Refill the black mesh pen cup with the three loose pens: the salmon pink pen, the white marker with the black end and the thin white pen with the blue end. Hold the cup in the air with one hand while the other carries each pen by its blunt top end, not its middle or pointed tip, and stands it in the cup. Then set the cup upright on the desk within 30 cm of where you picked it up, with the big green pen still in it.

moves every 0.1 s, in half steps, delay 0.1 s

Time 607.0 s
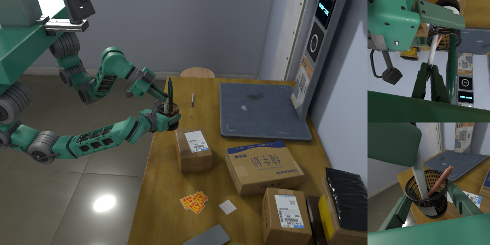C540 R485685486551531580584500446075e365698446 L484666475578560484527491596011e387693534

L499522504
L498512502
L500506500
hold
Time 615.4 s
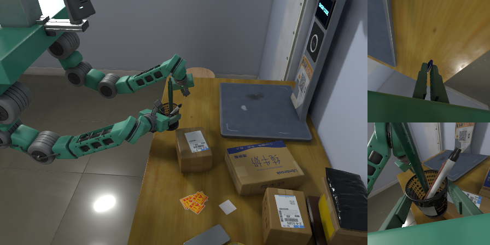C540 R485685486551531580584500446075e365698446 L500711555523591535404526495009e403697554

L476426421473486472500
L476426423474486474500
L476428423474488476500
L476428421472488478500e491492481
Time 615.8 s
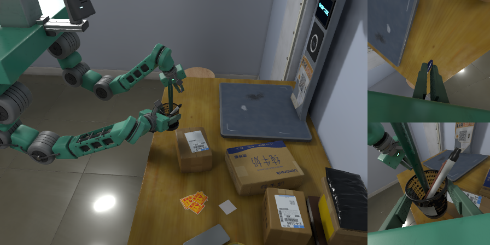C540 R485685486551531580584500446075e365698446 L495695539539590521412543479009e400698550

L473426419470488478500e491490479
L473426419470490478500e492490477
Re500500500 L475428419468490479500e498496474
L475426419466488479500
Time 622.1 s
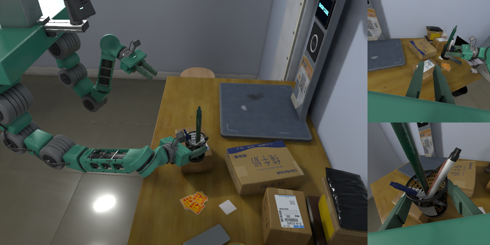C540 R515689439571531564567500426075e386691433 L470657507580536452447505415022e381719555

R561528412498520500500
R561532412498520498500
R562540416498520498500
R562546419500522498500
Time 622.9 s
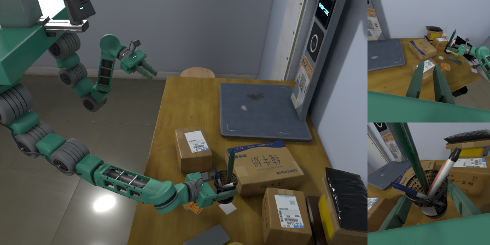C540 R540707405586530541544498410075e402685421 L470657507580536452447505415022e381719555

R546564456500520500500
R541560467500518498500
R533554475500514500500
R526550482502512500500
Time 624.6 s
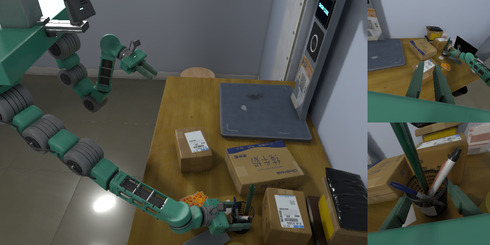C540 R554729393592531523524500403075e414680417 L470657507580536452447505415022e381719555

hold
hold
hold
hold
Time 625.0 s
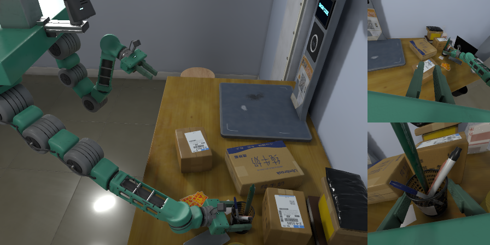C540 R553730394592531523524500403090e414680417 L470657507580536452447505415022e381719555

hold
hold
hold
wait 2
R496498499
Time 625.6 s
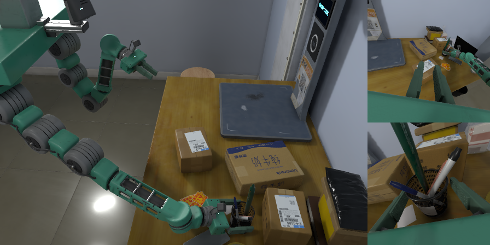C540 R554729394592531523524500403099e414680417 L470657507580536452447505415022e381719555

R490496498e483522505
R475492494e467542507
R458488490e451552510 Le494496503
R443478487e439552511 Le500500500
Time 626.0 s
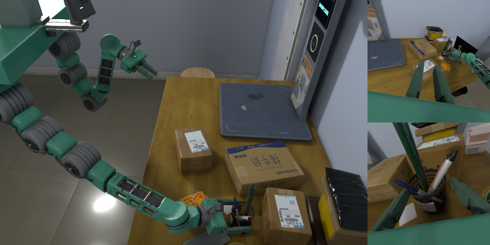C540 R549727392592531523524500403099e407687419 L470657507580536452447505416022e381718555

R430468482e433550512 Le504502499
R430458482
R435454484
R450460488
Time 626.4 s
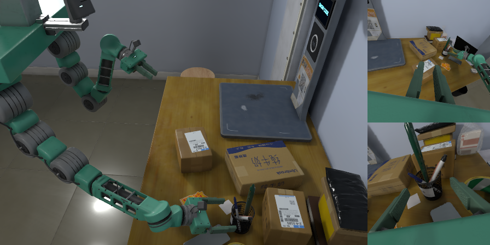C540 R534720389592531523524500403099e394697422 L470657507580536452447505416022e381719555

R466468491
R483482495
R494490499
hold
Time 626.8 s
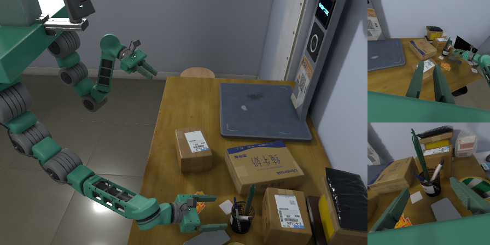C540 R529715388592531523524500403099e390698423 L470657507580536452447505415022e381719555

hold
hold
hold
hold
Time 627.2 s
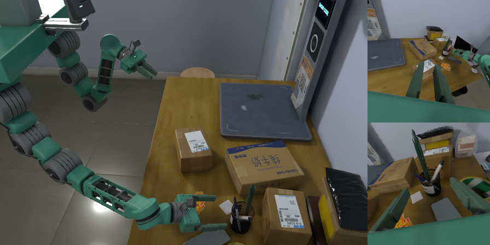C540 R529715388592531523524500403099e390698423 L470657507580536452447505415022e381719555

hold
hold
hold
hold
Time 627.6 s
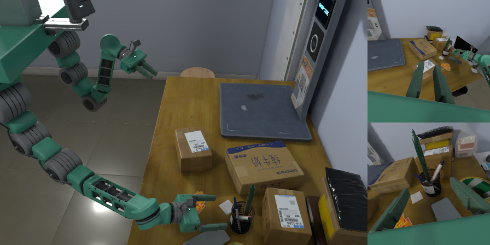C540 R529715388592531523524500403099e390698423 L470657507580536452447505415022e381719555

done
